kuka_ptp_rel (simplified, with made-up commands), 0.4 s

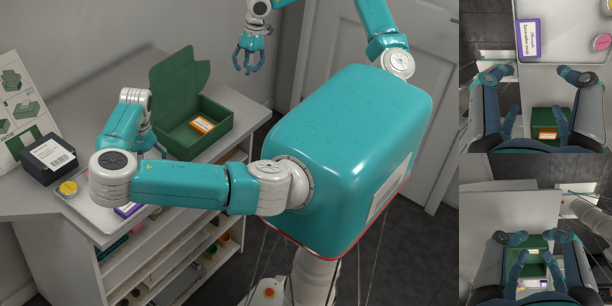R joints 114 60 -115 99 -55 59 91, 478 -219 166, 0 17 -99, -68 72 12, 34, tips 0 -24 123, 24 0 123, 0 24 123, -24 0 123. L joints 83 66 -79 106 -84 82 102, 451 263 117, 0 -1 -100, 70 71 0, 89, tips 0 51 123, 51 0 123, 0 -51 123, -52 0 123. Torso joints 476. Base. Camera -356 917 1164, 44 -56 -70, -77 -64 3

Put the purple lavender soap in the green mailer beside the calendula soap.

R: PTP_REL {A1 -0.07, A2 -0.03, A3 0.03, A4 -0.17, A5 0.07, A6 0.07, A7 -0.14}
R: GRIP(34.2)
L: PTP_REL {A1 -4.24, A2 8.91, A3 -2.37, A4 1.41, A5 -1.06, A6 -4.47, A7 -8.39}
L: GRIP(88.7)
